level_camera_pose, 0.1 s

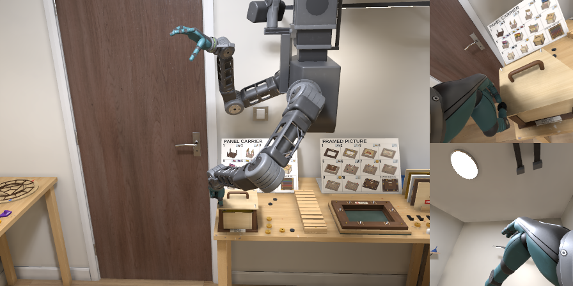R -125 158 1530, -61 34 -71, -48 -88 -1, 96, tips 15 -12 123, 21 106 124, 4 106 125, -13 107 122. L -3 851 1504, 4 100 1, 19 0 -98, 7, tips 18 -31 107, 18 -61 108, 6 -45 64, -10 -42 57. Base. Camera 992, -1 35 94, 100 3 0
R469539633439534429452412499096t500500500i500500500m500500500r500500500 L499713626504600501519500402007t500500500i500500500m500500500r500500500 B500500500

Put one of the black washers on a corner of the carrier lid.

L499714626503600501519500402000t500498498i501505498
